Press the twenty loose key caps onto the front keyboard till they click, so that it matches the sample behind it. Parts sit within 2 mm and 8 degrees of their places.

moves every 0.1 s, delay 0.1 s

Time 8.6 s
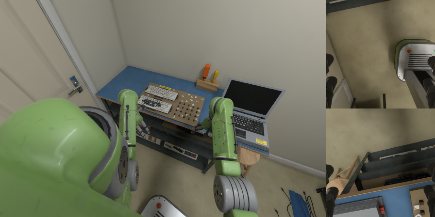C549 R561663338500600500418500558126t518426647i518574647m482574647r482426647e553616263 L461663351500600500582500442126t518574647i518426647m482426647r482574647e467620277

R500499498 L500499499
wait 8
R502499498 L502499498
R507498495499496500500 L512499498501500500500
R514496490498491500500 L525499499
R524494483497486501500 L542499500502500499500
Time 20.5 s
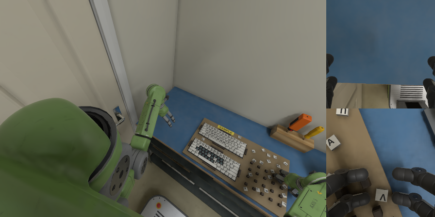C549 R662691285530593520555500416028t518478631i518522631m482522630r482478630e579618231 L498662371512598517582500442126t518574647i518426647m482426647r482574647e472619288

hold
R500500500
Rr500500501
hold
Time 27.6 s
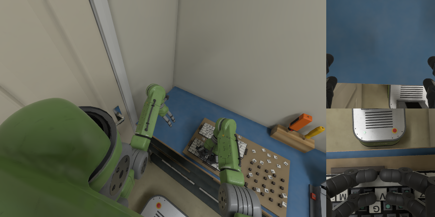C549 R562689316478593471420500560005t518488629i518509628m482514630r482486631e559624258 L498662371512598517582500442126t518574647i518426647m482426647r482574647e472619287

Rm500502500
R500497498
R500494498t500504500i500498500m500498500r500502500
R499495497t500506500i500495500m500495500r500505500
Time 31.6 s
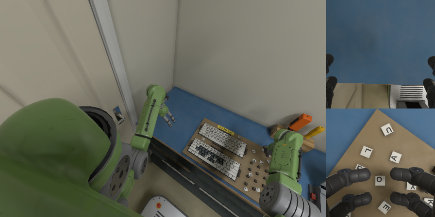C549 R657684314535594501506499400023t518481630i518520631m482520631r482480631e585611255 L498662371512598517582500442126t518574647i518426647m482426647r482574647e472619288

R505502500501495499500
hold
hold
hold
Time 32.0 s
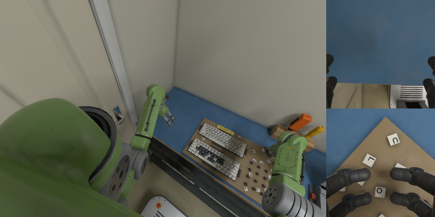C549 R659686314536593504513499401023t518481630i518520631m482520631r482480631e587611255 L498662371512598517582500442126t518574647i518426647m482426647r482574647e472619287

hold
R500506500500502500500e503494505 Le500495500
R500511500500504500500
R499510500
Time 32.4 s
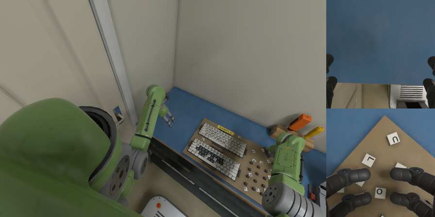C549 R660687314536593504512500401023t518481630i518520631m482520631r482480631e587611255 L498662371512598517582500442126t518574647i518426647m482426647r482574647e472619287

R499508499t500502500i500497500m500497500r500503500
R499503499501501500500t500504500i500495500m500495500r500505500
R499501498i500495500m500495500r500505500
R499500499500500500500t500503500i500495500m500495500r500505500
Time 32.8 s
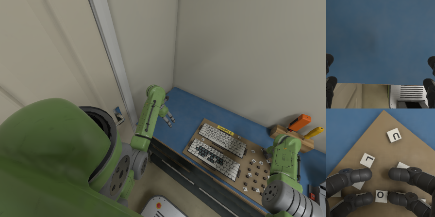C549 R659692314536593503509500400017t518483631i518517631m482517631r482483631e588612256 L498663371512598517582500442126t518574647i518426647m482426647r482574647e472619287

Rt500503500i500495500m500495500r500505500
Rt500503500i500495500m500495500r500505500
Rt500503500m500500499r500501500
Rt500504500r500500499
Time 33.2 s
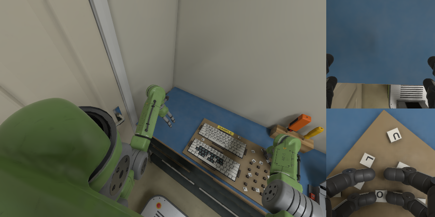C549 R660692315536593503509500400009t518486631i518512631m482514632r482486631e588612257 L498663371512598517582500442126t518574647i518426647m482426647r482574647e472619287

Rt500500499i500499499m500496498r500503498
Rt500501498i500496497m500492497r500507497
Ri500495497m500492497r500507497
R500498498t500502499m500492496r500508496
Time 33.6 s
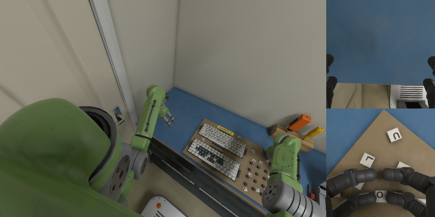C549 R659692314536593503509500400003t518489629i518508629m482514631r482486631e588612257 L498663371512598517582500442126t518574647i518426647m482426647r482574647e472619287

R500496498i500497498m500491495r500509495
R499491499t500502499i500497499m500490495r500510495
R499487499i500497499m500489495r500511495
R499490499t500502499i500497499m500489494r500512494
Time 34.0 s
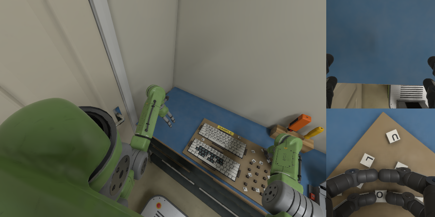C549 R659690314536593503509500400000t518490629i518505627m482514631r482486631e587611256 L498663371512598517582500442126t518574647i518426647m482426647r482574647e472619287

Rt500502499i500497498m500488493
R500499499t500498501i500502501m500493497r500507497
Rt500497501i500504502m500495497r500505497
hold
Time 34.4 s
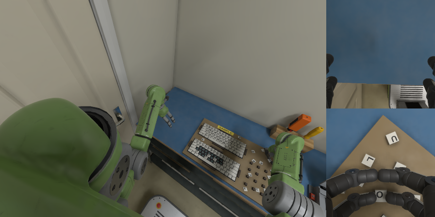C549 R660688314536593503509500400000t518490628i518504627m482514631r482486631e587611256 L498663371512598517582500442126t518574647i518426647m482426647r482574647e472619287

R499499499t500501499i500499499m500491495r500509495
R495497499500499500500t500504497i500494496m500488493r500512493
R484491500500495500500t500504498
R470486501500489500500i500496498
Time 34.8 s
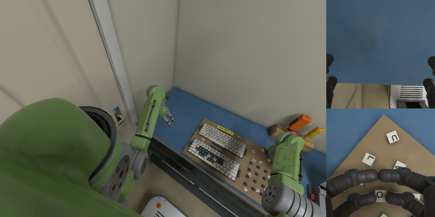C549 R659688314536593503509500400000t518490628i518505627m482514631r482486631e587611255 L498663371512598517582500442126t518574647i518426647m482426647r482574647e472619287

R452486503500482500500t500499501i500501501m500491496r500509496
R440489503500478500500t500497502i500504503m500495498r500505498
R434494503500476500500
R433497504500476500500t500500501i500501500m500493496r500507496
